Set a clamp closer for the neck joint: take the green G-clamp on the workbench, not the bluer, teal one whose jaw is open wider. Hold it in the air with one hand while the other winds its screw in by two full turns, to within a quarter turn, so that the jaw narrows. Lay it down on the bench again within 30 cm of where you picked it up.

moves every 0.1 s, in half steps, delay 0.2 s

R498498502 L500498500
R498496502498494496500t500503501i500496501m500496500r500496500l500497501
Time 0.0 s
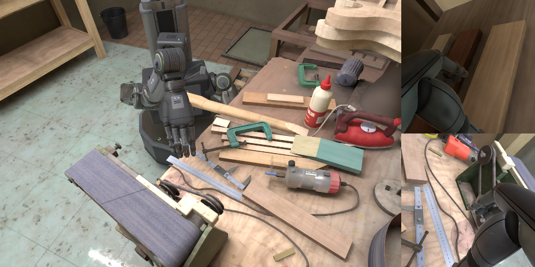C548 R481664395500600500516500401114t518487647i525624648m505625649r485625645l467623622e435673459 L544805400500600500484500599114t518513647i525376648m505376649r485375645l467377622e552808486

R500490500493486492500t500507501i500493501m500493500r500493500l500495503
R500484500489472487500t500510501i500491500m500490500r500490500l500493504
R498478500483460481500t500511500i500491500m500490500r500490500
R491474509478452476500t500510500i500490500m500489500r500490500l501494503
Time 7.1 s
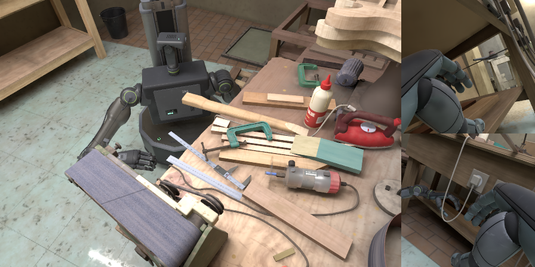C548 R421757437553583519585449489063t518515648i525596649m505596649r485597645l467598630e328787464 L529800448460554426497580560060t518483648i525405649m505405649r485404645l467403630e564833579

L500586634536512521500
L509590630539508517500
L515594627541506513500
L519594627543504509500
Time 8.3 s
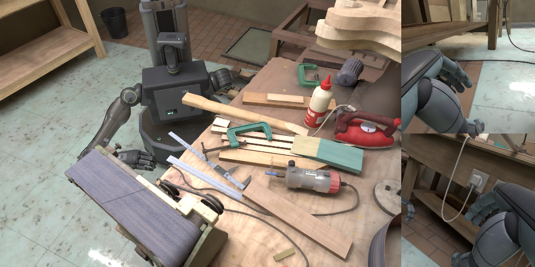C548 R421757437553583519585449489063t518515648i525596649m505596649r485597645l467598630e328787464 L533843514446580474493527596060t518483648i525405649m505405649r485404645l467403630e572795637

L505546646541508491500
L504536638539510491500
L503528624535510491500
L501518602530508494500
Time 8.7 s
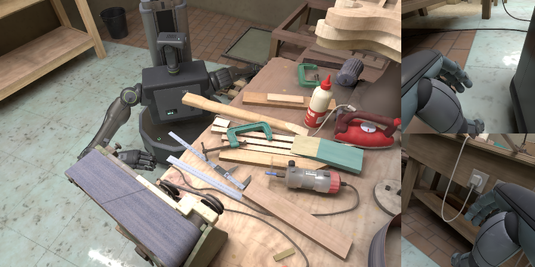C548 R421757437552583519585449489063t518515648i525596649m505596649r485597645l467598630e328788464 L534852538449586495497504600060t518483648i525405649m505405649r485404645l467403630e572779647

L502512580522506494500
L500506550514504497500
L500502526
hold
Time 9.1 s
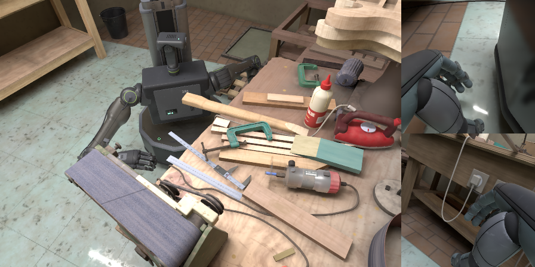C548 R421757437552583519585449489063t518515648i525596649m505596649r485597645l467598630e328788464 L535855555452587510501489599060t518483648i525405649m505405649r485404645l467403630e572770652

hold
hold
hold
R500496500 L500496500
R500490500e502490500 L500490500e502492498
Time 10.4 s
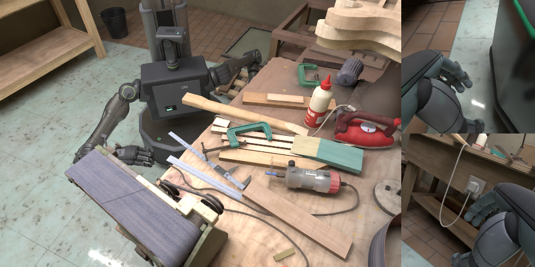C548 R421747437552583519585449489063t518515648i525596649m505596649r485597645l467598630e328777463 L535845557453587513502487599060t518483648i525405649m505405649r485404645l467403630e573759652

R500442502e502444498 L500442500e506442498
R500444502e500446500 L500446500e500446500
R500444502e500446500 L500446502e500448500
R500444502e502446500 L500446502e500448500
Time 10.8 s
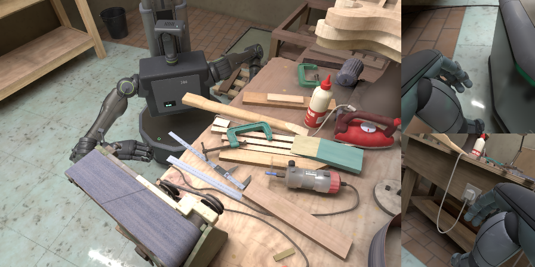C548 R421737437552583519585449489063t518515648i525596649m505596649r485597645l467598630e328768463 L535836557453587513502487599060t518483648i525405649m505405649r485404645l467403630e574749651

R500446500e502448500 L500448502e498450500
R500446500e502446500 L500446500e500448500
R500446500e502448500 L500448500e498450500
R500448502e500448502 L500448500e498450500
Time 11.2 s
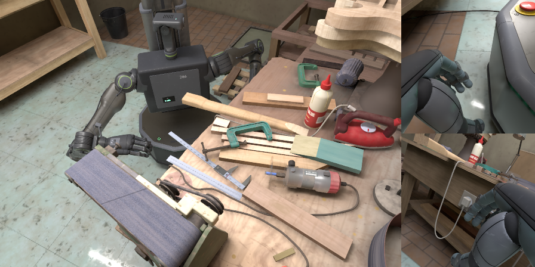C548 R421729437552583519585449489063t518515648i525596649m505596649r485597645l467598630e328759463 L535827557453587513502487599060t518483648i525405649m505405649r485404645l467403630e574740651

R498444502e500446500 L500446500e500446500
R498444502e500446500 L500444500e502446500
R498444502e500446500 L500444500e502446500
R500446500e502448500 L500446500e500448500
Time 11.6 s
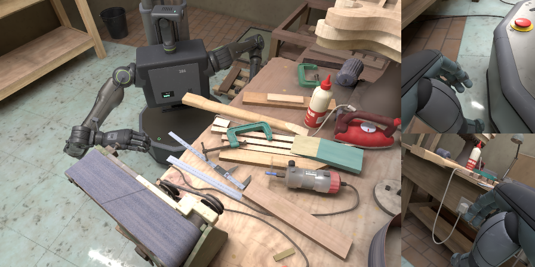C548 R421720437552583519585449489063t518515648i525596649m505596649r485597645l467598630e328751463 L535818557453587512502487599060t518483648i525405649m505405649r485404645l467403630e574732651

R500446500e502448500 L500446500e498448500
R500444500e502446500 L500444502e500444500
R500442502e500444500 L500444502e500444500
R500444502e500444500 L500444502e500446500
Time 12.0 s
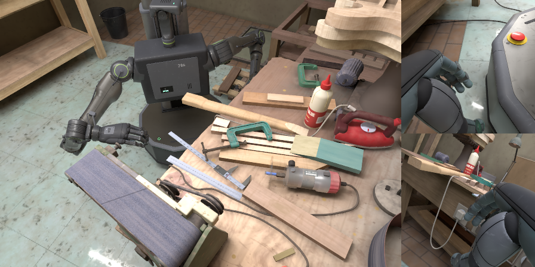C548 R421711437552583519585449489063t518515648i525596649m505596649r485597645l467598630e328742463 L535810557453587512502487599060t518483648i525405649m505405649r485404645l467403630e574723651

R500444502e500446500 L500444500e498448500
R500442502e500444500 L500442500e500446500
R498442502e500444500 L500442500e498446500
R498440502e500442500 L498442500e500444500
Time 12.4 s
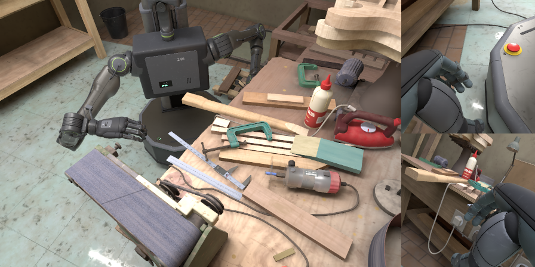C548 R421702437552583519585449489063t518515648i525596649m505596649r485597645l467598630e328733463 L535801557453587513502487599060t518483648i525405649m505405649r485404645l467403630e574714651

R498442502e500444498 L498444500e500446500
R500448500e502450500 L500448500e498450500
R500446500e502448500 L500446502e498448500
R500444500e502446500 L500444502e500446500
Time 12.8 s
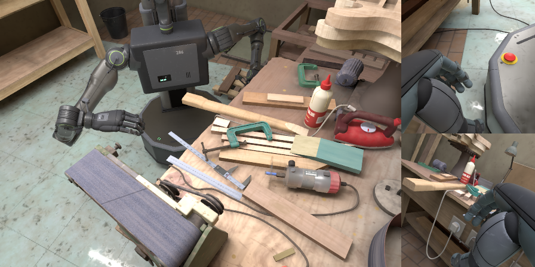C548 R421693437552583519585449489063t518515648i525596649m505596649r485597645l467598630e328724463 L535792557453587512502487599060t518483648i525405649m505405649r485404645l467403630e574705651

R500442502e500444500 L500442502e502444500
R500442502e500444500 L500442500e502444500
R500444502e500444500 L500444500e500446500
R498444502e500446500 L500446500e498448500
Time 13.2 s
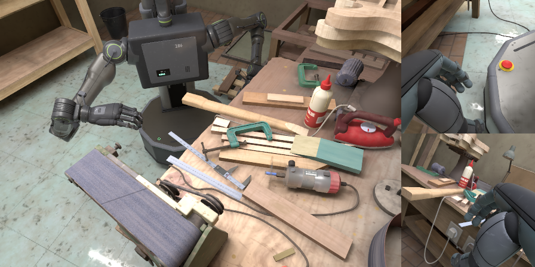C548 R421684437552583519585449489063t518515648i525596649m505596649r485597645l467598630e328715463 L535783557453587513502487599060t518483648i525405649m505405649r485404645l467403630e574696651

R498444502e500446500 L500444500e500446500
R498442502e500444500 L500444502e500444500
R500444502e502444500 L500444502e500446500
R500444502e502446500 L498444502e498446500
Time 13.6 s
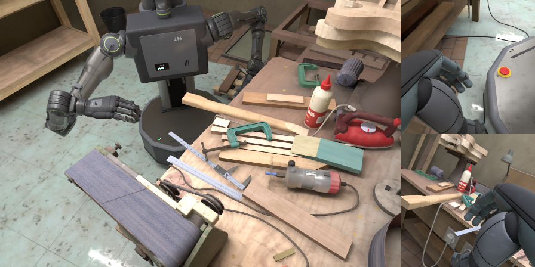C548 R421675437552583519585449489063t518515648i525596649m505596649r485597645l467598630e328706463 L535774557453587512502487599060t518483648i525405649m505405649r485404645l467403630e574687651

R500446502e502446500 L498446500e498448500
R500446502e502446500 L500446500e500448500
R498446500e502448500 L500446500e498450500
R500450500e502450502 L500450500e494454500
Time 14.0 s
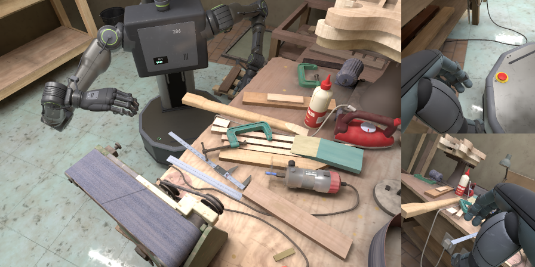C548 R421667437552583519585449489063t518515648i525596649m505596649r485597645l467598630e328697463 L535765557453587512502487599060t518483648i525405649m505405649r485404645l467403630e574678651

R498456502e502454506 L500456502e488460503
R500464502e500464504 L500464502e490468501
R498472502e500472502 L500474500e496476500
R500482502e500484500 L500482500e500486500
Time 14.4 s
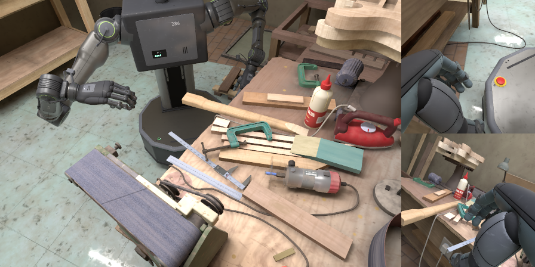C548 R421659437552583519585449489063t518515648i525596649m505596649r485597645l467598630e328690463 L535758557453587513502487599060t518483648i525405649m505405649r485404645l467403630e572671652

hold
hold
hold
hold
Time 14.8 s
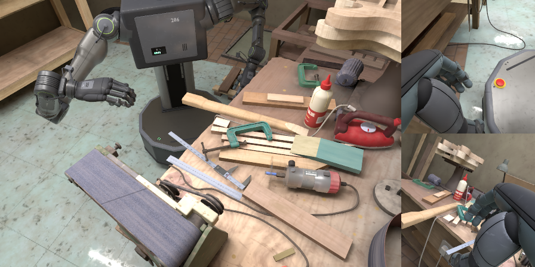C548 R421657437552583519585449489063t518515648i525596649m505596649r485597645l467598630e328688464 L535756557453587513502487599060t518483648i525405649m505405649r485404645l467403630e572669652

R498496502
R498490502e500492498 L500492500e500494500
R498482502e500484498 L498484500e500486500
R500472500e502474498 L498472502e500476500
R500464500e502464500 L500464502e500464500
R500452502e502454500 L500452502e500454500
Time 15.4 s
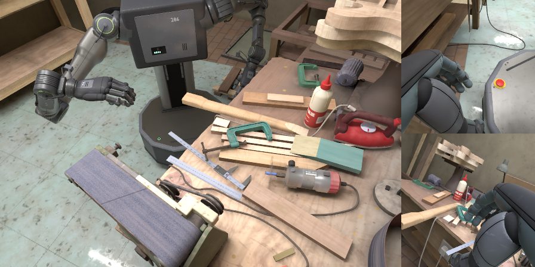C548 R421656437552583519585449489063t518515648i525596649m505596649r485597645l467598630e328686463 L535754557453587512502487599060t518483648i525405649m505405649r485404645l467403630e572667652

R498444502e500446498 L500444500e504444498
R498434502e500438494 L500434500e512434497
R498434502e500438494 L500434500e512434497
R500438502e502442496 L500438502e506438498
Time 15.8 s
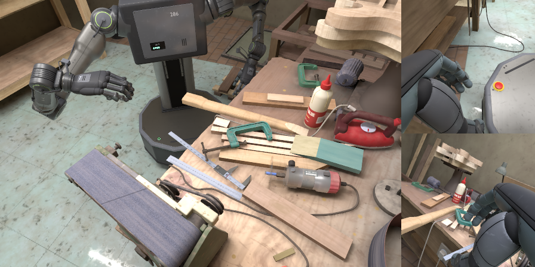C548 R421648437552583519585449489063t518515648i525596649m505596649r485597645l467598630e328677463 L535747557453587512502487599060t518483648i525405649m505405649r485404645l467403630e573659651

R500440502e502442498 L500442502e502442500
R500440502e502444498 L498442502e500444500
R500444502e502446500 L498444502e500446500
R500446502e500448500 L500448502e498450500
